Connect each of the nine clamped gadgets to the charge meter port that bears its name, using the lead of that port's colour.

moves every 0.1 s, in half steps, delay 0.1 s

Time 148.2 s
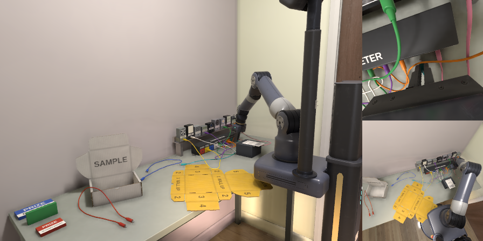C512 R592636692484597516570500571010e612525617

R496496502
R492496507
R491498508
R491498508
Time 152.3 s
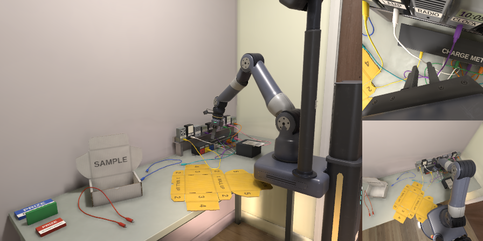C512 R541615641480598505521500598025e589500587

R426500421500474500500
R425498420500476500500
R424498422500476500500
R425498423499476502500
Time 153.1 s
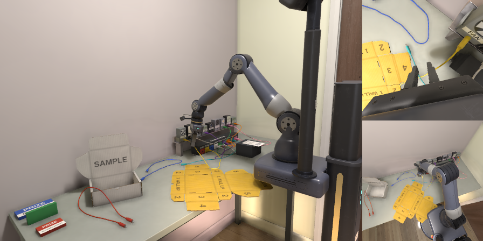C512 R508615607481598497486500599025e572502573

R442510440500486500500
R461516459
R481520476499496502500
R494514491
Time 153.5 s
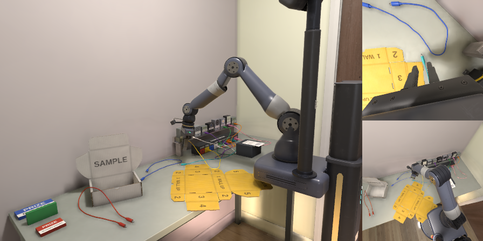C512 R499618598481598496480500598025e567505569

hold
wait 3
R502498501
R503498502
hold
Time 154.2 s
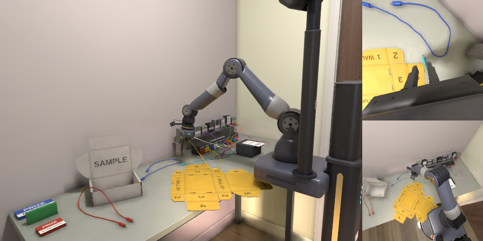C512 R498620597481598496479500598025e565506569

hold
hold
R500516500500500500497
R497536500500498500500
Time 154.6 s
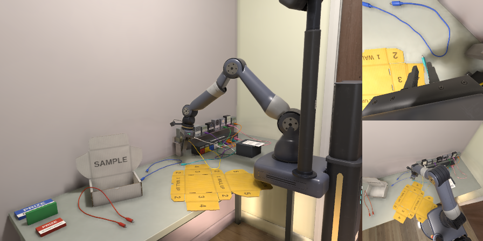C512 R498621598481598496479500598022e565507570

R496556502
R496564502
R499560502500498500500
R499546502
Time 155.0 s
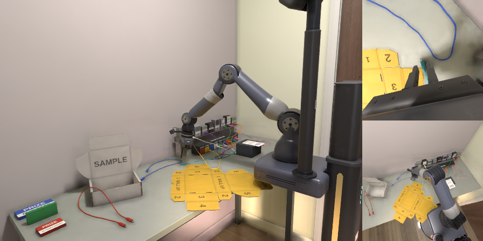C512 R497634598481598495478500597022e559515573

R502532501
R503522500502500501478
R507512500
R509504502
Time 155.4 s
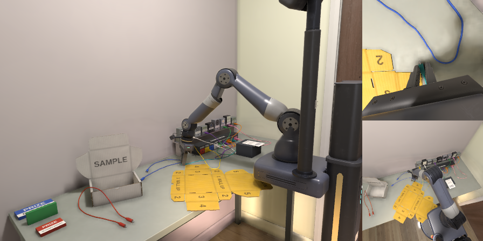C512 R497639598481598496477500597011e557518574

R509502502
hold
hold
R507480500
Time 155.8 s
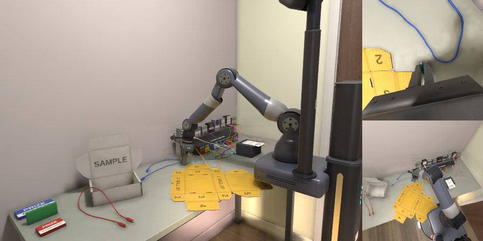C512 R497639598480598496477500597010e557518574

R509454502500502500500
R513426502500508500500
R523412502500512500500
R536404509500516500500
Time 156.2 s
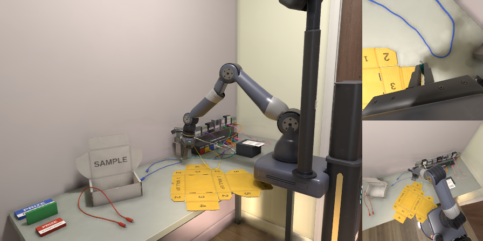C512 R500628599480598497481500598010e561512572

R551408518499520502500
R564428537499522502500
R574450555500522500500
R579470568500524500500
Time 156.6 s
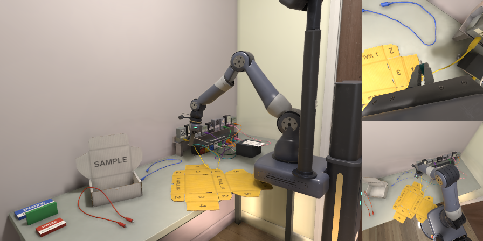C512 R511611605479598499496500600010e575499569

R580484574500524500500
R579490575500524500500
R578490577500526500500
R578492577500526500500
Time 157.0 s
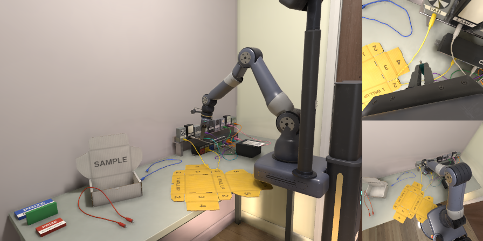C512 R530607623479598503517500599010e587494575

R578494580500526500500
R575496580502526501500
R574496582503526500500
R572498585501526498500
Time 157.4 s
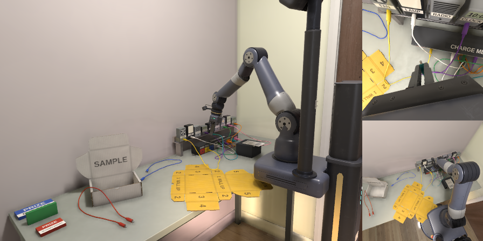C512 R545607638479597507534500594010e593494580

R570500587500526500500
R568502587502526501500
R566502586502524501500
R564504589502524501500
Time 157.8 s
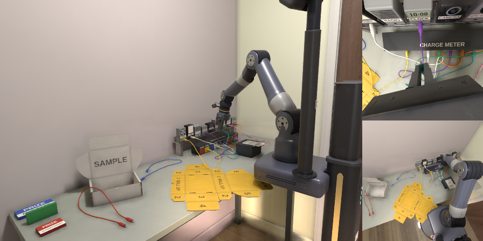C512 R559607657481597511551500586010e599497589

R558506593502522501500
R547514594501520498500
R532520595501520498500
R505522588502516501500
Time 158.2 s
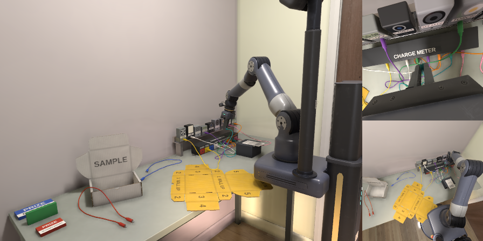C512 R572610680483597515566500575010e603508603

R483520574502512501500
R472516551
R475508531
R486500512502502501500
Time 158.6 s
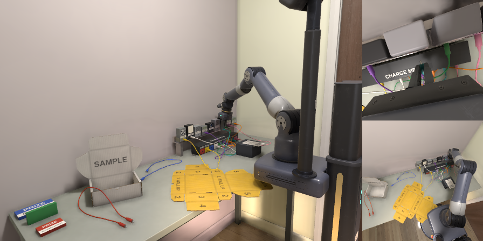C512 R567614693484597516570500571010e600519611

R496498502
hold
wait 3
R501498496
hold
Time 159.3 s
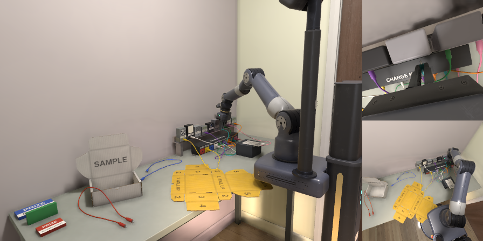C512 R566614693483597516571500571010e600520611

hold
hold
R495498504
R488498509
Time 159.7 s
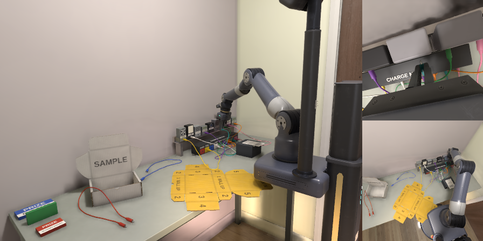C512 R566614693483597516571500571010e600519611

R487498511
R491498508
R492498507
R491498508
